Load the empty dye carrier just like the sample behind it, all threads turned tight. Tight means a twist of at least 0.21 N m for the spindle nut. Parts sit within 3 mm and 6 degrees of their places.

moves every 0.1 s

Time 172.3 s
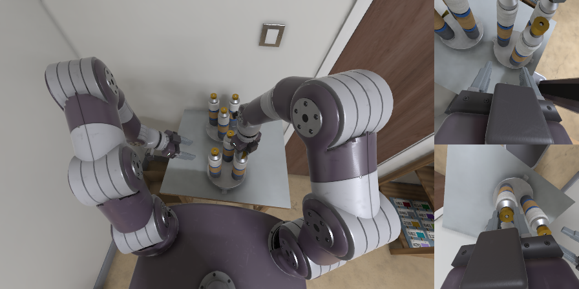C557 R525655336500600499420500440031e539547292 L476664347569571515522500402062e441557317

R500499499500444500500
R501500499500443500500
R501500499500443500500
R501499499500443500500
R501499498500443500500
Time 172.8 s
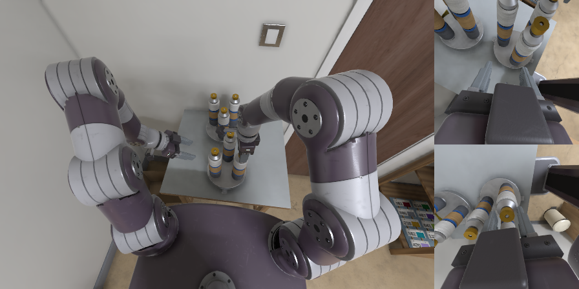C557 R525655337500600500512500401045e539547292 L476664347569571515522500402062e441557317

R501499498499443500500
R501499499499444500500
R501500499500444500500
R500500499500443500500
R500499499500443500500
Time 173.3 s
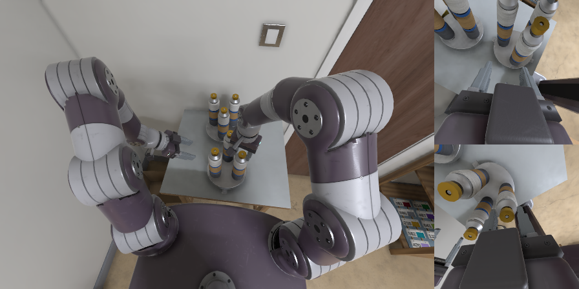C557 R525655336500600500592500460045e539547292 L476664347569571515522500402062e441557317

R501499499499444500500
R501499499499443500500
R501499499500443500500
R500499499500443500500
R500500499500444500500
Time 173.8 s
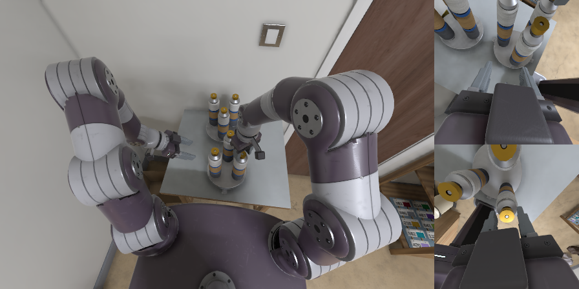C557 R525655336500600500580500560045e539547292 L476664347569571515522500402062e441557317

R501500499500443500500
R501499499500443500500
R501499499500444500500
R500499499500444500500
R501499498500443500500
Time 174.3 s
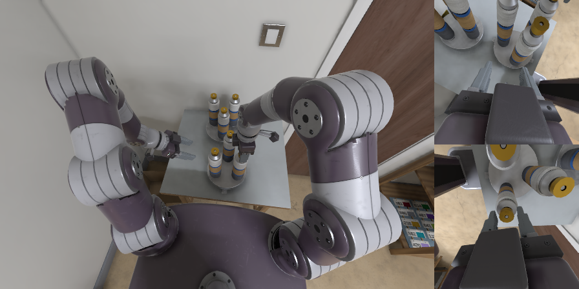C557 R525655337500600500499500600045e540547292 L476664347569571515522500402062e441557317

R501499498500444500500
R501500499500443500500
R500500499500443500500
R500499499500443500500
R501499499500444500500
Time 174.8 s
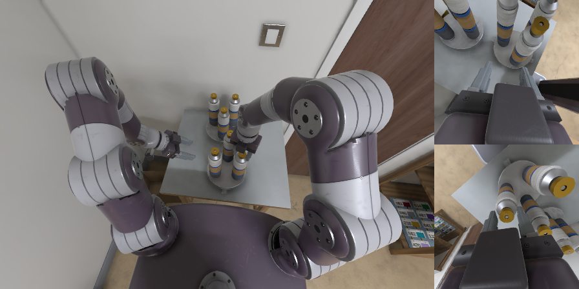C557 R525655336500600500408500540045e539547292 L476664347569571515522500402062e441557317

R501499499500447500500
R501499499500467500500
R500499499500487500500
hold
hold
